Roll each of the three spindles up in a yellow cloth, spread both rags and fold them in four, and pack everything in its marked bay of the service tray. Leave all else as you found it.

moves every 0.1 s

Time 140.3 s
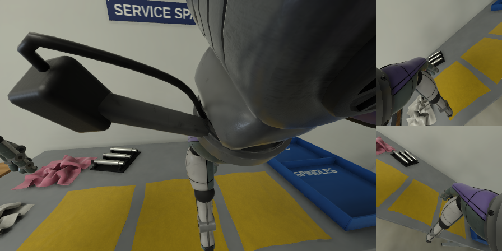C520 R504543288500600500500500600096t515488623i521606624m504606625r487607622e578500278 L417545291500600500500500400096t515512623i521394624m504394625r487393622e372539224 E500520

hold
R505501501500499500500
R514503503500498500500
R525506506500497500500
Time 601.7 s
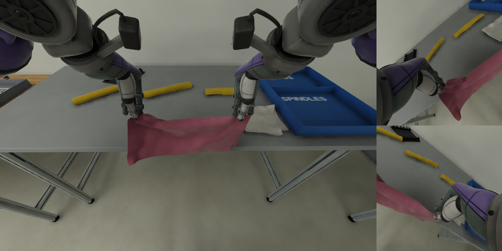C546 R528553310500599486499514599000t514535626i522548625m504548626r487547622e602512274 L468553310500599486498486401000t515462625i522451625m504452625r488453621e395519276 E500546

hold
hold
hold
hold
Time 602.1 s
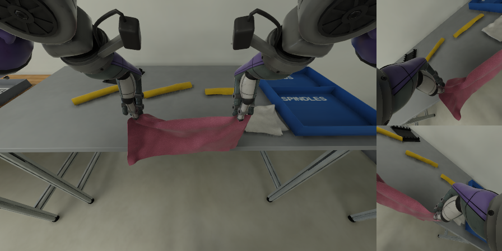C546 R528553310500599486499514599000t514535626i522548625m504548626r487547622e602512274 L468553310500599486498486401000t515462625i522451625m504452625r488453621e395519276 E500546

hold
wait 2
R500501497499500500500 L500501497499500500500
R500502493497500500500 L500502494497500500500
R499505490495500500500 L500505490496500500500
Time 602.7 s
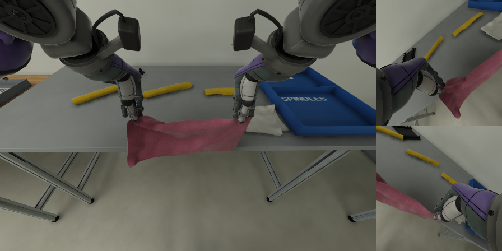C546 R528553308500599484499516599000t514535626i522548625m504548626r487547622e602512274 L468553309500599484498484401000t515462625i522451625m504452625r488453621e395519276 E500546

R499507489495500500500 L500507489495500500500
R499509489495500500500 L500509489495500500500
R500511491496500500500 L500510491496500500500
R500512494 L501512493
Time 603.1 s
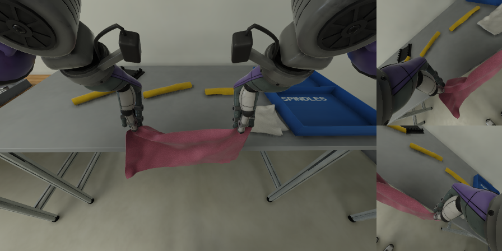C546 R528557303500597477499523597000t514535626i522548625m504548626r487547622e602513274 L468557304500598478498478403000t515462625i522451625m504452625r488453621e395521275 E500546

R500513496 L501514495
R500515498 L500516499
R500516501 L500515502e497504498
R500515504501500500500 L500515504501500500500
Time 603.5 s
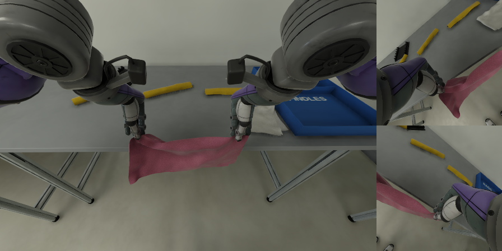C546 R528564303500597477498523597000t514535626i522548625m504548626r487547622e603516275 L468564303500597478498478403000t515462625i522451625m504452625r488453621e394523275 E500546

R500514506502500500500 L500514506502500500500
R500512509503500500500 L500512508502500500500
R500510511 L500510510503500500500
R500508512502500500500 L500508513
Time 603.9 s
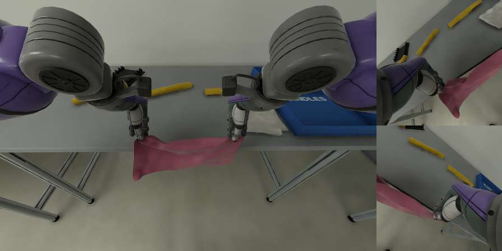C546 R528568306500598480498520598000t514535626i522548625m504548626r487547622e602519276 L468568307500598481498481402000t515462625i522451625m504452625r488453621e394526275 E500546

R500506513502500500500 L500506514502500500500
R500504515502500500500 L500504515502500500500
R501503517502500500500e498500502 L500503516
R500502516502500500500e498498502 L500502516502500500500
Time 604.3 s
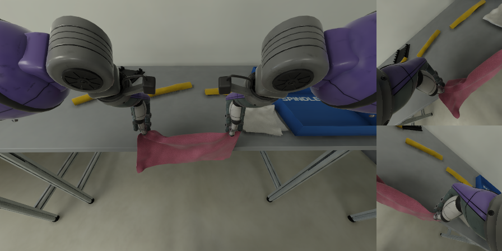C546 R528571314500599483499517599000t514535626i522548625m504548626r487547622e602521277 L468571314500599483498483401000t515462625i522451625m504452625r488453621e395528276 E500546

R500502516502500500500 L500502516
R500502516502500500500 L500503516502500500500
R500503517 L500503517
R500505516501500500500 L500504516
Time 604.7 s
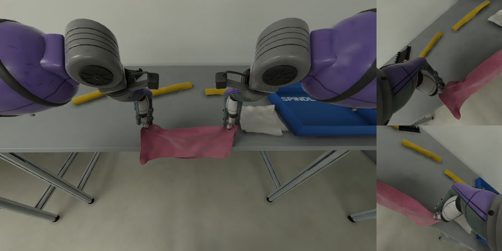C546 R528572321500599485498515599000t514535626i522548625m504548626r487547622e600521278 L468572321500599485498485401000t515462625i522451625m504452625r488453621e396529278 E500546

R501506516 L500506515
R501507515 L500507515
R500508515 L500508515
R500509515499500500500 L500509515
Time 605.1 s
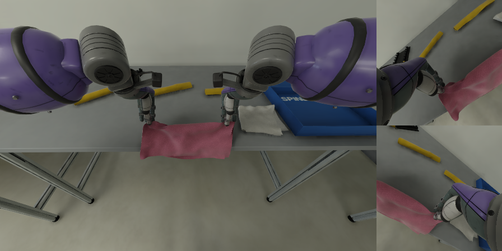C546 R528574326500599485498515599000t514535626i522548625m504548626r487547622e599523280 L468574327500599485498485401000t514462625i522451625m504452625r488453621e398530280 E500546

R500509514 L500510514499500500500
R500510514 L500510514e506501505
R500510514500500500500e494502505 L500510514
R500510514499500500500 L500509515500500500500
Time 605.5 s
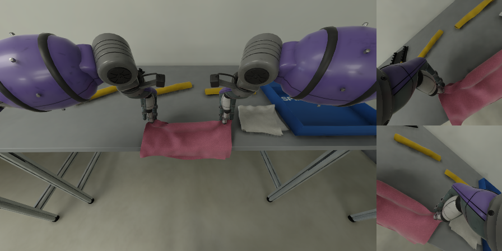C546 R528578332501599483498517599000t514535626i522548625m504548626r487547622e596525282 L468578333499599484498484401000t514462625i522451625m504452625r488453621e400531281 E500546

R500508514 L500509514499500500500
R500510514499500501500 L500509514
R500509515499500501500 L500509515499500500500
R500509515498500500500 L501509515498500500500
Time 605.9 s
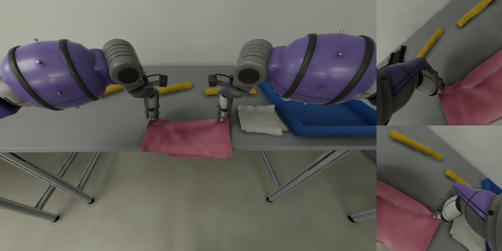C546 R528583339500598481498519598000t514535626i522548625m504548626r487547622e594527284 L468583340499598482498482402000t514462625i522451625m504452625r488453621e403533284 E500546

R500509516498500500500 L501509515498500500500
R500508516498501500500 L500508515498500500500
R500507515 L500508516498500500500
R500507516498500500500 L500507516
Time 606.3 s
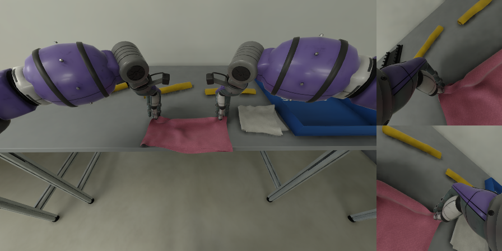C546 R528586346500598478499522598000t514535626i522548625m504548626r487547622e590529287 L468586346499598478498478402000t514462625i522451625m504452625r488453621e407535286 E500546

R500506516 L500506516499500500500
R500505516499500500500 L500505516498499500500
R500505516499500500500 L500504517
R501504517498500500500e488499507 L500504517499500500500
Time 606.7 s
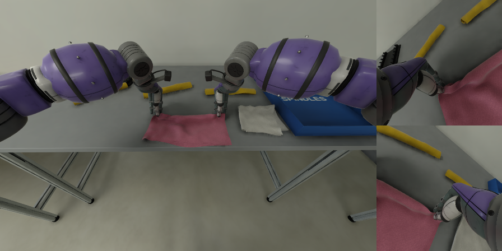C546 R528588353500597475498525597000t514535626i522548625m504548626r487547622e586530290 L468588353500597476498476403000t514462625i522451625m504452625r488453621e411536289 E500546

R500503517 L500503517499500500500
R500502514 L500502514e510499505
R500502510500500500500 L500502510500500500500e507496504
Le503497502
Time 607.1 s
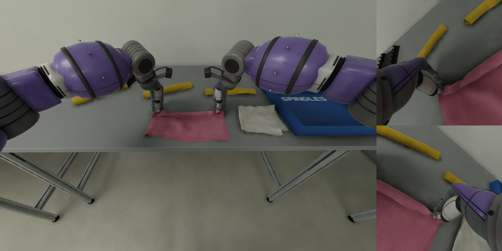C546 R528589358500597474498526597000t514535626i522548625m504548626r487547622e581530292 L468589358499597474498474403000t514462625i522451625m504452625r488453621e416536291 E500546

hold
L500499500
hold
hold
R501501501 L497500501
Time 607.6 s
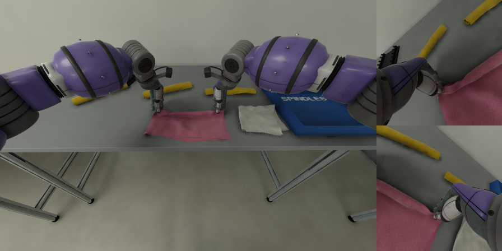C546 R528589358500597474498526597000t514535626i522548625m504548626r487547622e581530292 L468589358499597475498475403000t514462625i522451625m504452625r488453621e416535292 E500546

R501501502 L495501502
R500500502 L494501502
R500500502 L494501502
R501500502 L493500502
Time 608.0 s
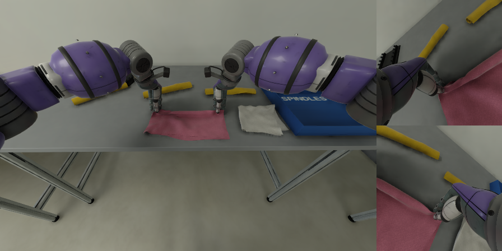C546 R528589359500597474498526597000t514535626i522548625m504548626r487547622e581530292 L466589359500597475498475403000t515462625i522451625m504452625r488453621e415536291 E500546

R501501502 L494500502
hold
R500500501
hold
hold
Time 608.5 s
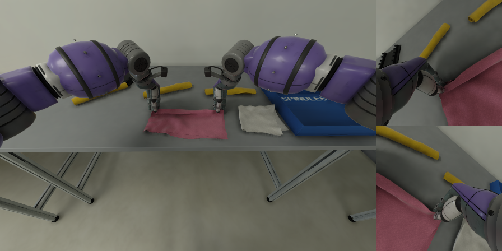C546 R528589359500597474498526597000t514535626i522548625m504548626r487547622e580531293 L465589360500597475498475403000t515462625i522451625m504452625r488453621e414536291 E500546

R500500501 L499500502m500502499
R500500503t501507497i499502500m500504499r499507501 L500500503t501494497i499500499m500494500r499492502
R500500504t501492499i500517503m500517501r499518501 L500500504t501510499i500485501m500486500r499482502
R500500504t501483499i500525502m500526500r499526500 L500500504t501520500i500478501m500476501r500472501
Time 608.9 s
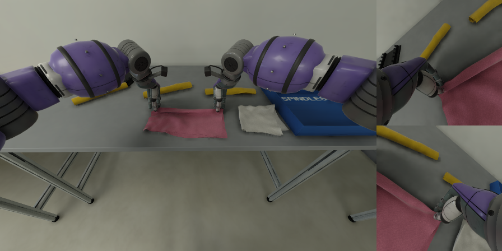C546 R528589361500597474499526597008t515533625i521554627m503558626r486559623e579531293 L464589361499597475498475403007t515465624i521443626m504443625r487441623e415536291 E500546

R500499503t500480500i500528500m501520500r500519500 L500499504t501523500i499478500m500481500r500480499
R500499503t500487500m501514499r502510499 L500499503t500514500i499484499m500484500r501490498
R500499504i499508498r501507499 L500499503r500494499
R500500504 L500500504
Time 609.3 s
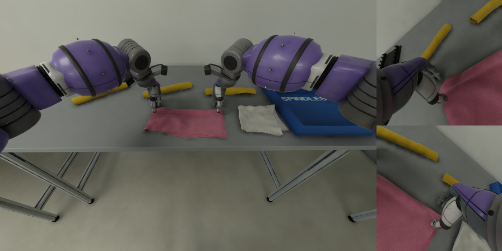C546 R528589362500597474498526597045t515517625i521577626m504576626r488574622e578531293 L464589362499597475498475403044t515483624i521424625m504424625r487425621e416536292 E500546

R500500504 L501500504r500497500
R500500504r500501500 L501500504
R500500503 L500500504
R500500503 L500499504
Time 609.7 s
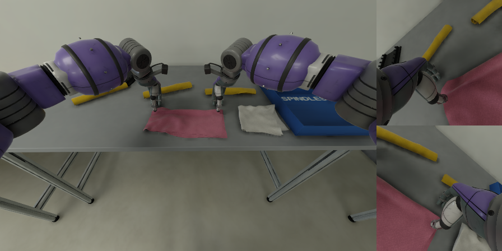C546 R528589363500597474498526597046t515516625i521577625m504577626r487578621e577531294 L464589364499597475498475403046t515484624i521423625m504423625r487422622e418536292 E500546

R500499504 L500499503
R500499504 L500499503
L500500502
hold
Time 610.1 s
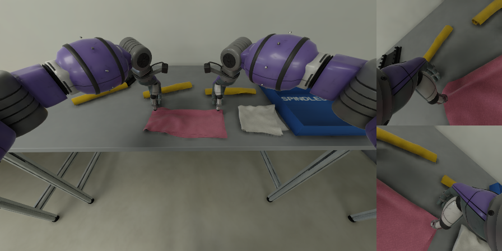C546 R528589365500597474498526597046t515516625i521577625m504577626r487578621e576531294 L464589365500597475498475403046t515484624i521423625m504423625r487422622e419536293 E500546

hold
R500494500501500500500 L500494500501500500500
R500487500503500500500 L500487500503500500500
R500478499505500500500 L500478499505500500500
R500473497506500500500 L500473497506500500500
